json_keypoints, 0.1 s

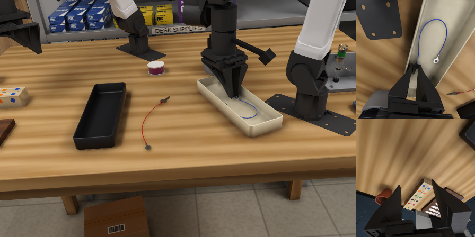R 397 -295 122, 6 0 -100, -1 100 0, 75. L 114 136 16, 0 0 -100, 96 -27 0, 15. Camera 670 562 393, -56 -63 -54, -72 69 -6
{"right": {"points": [389.5, -294.5, 242.0, 396.9, -342.0, 122.3, 396.2, -247.0, 122.2]}, "left": {"points": [113.6, 135.5, 136.0, 131.1, 131.2, 16.1, 97.0, 140.9, 16.0]}}

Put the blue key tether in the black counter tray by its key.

{"left": {"points": [113.0, 138.5, 150.0, 125.2, 138.1, 30.0, 100.7, 145.1, 30.2]}}
